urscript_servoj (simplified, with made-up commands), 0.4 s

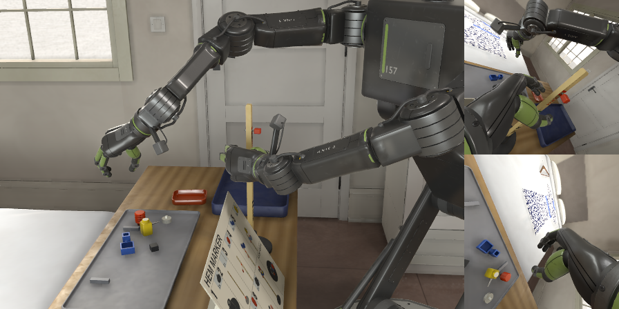R joints 91 29 -124 55 -121 61 -124, 643 -390 217, -17 -49 -86, 94 -33 0, 41, tips 15 19 124, 24 75 125, 7 75 126, -10 40 66, -22 39 60. L joints 74 9 -110 68 12 36 142, 406 -178 268, -70 -68 -24, -70 72 -1, 53, tips 15 -12 124, 24 -80 126, 6 -81 125, -10 -40 66, -22 -39 60. Torso joints 398. Base. Camera 1097 785 712, -52 -78 -35, -83 56 -3
right: servoj([1.5800, 0.5050, -2.1639, 0.9590, -2.1178, 1.0656, -2.1680])
right: rq_move(145)
right: set_thumb([0.015, 0.019, 0.124])
right: set_index([0.024, 0.075, 0.125])
right: set_middle([0.007, 0.075, 0.126])
right: set_ring([-0.010, 0.040, 0.066])
right: set_little([-0.022, 0.039, 0.060])
left: servoj([1.2989, 0.1511, -1.9232, 1.1820, 0.2038, 0.6301, 2.4748])
left: rq_move(114)
left: set_thumb([0.015, -0.012, 0.124])
left: set_index([0.024, -0.080, 0.126])
left: set_middle([0.006, -0.081, 0.125])
left: set_ring([-0.010, -0.040, 0.066])
left: set_little([-0.022, -0.039, 0.060])
set_torso([0.398])
set_base([0.000, 0.000, 0.0000])

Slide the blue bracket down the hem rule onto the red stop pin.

right: servoj([1.5876, 0.5091, -2.1614, 0.9661, -2.1169, 1.0719, -2.1715])
right: set_ring([-0.010, 0.041, 0.066])
right: set_little([-0.021, 0.040, 0.059])
left: servoj([1.3904, 0.1848, -1.9161, 1.2860, 0.2147, 0.5817, 2.5375])
left: rq_move(113)
left: set_thumb([0.015, -0.013, 0.124])
left: set_index([0.024, -0.081, 0.126])
left: set_middle([0.007, -0.081, 0.125])
left: set_little([-0.021, -0.039, 0.060])
set_torso([0.357])
set_base([0.000, 0.000, 0.0007])
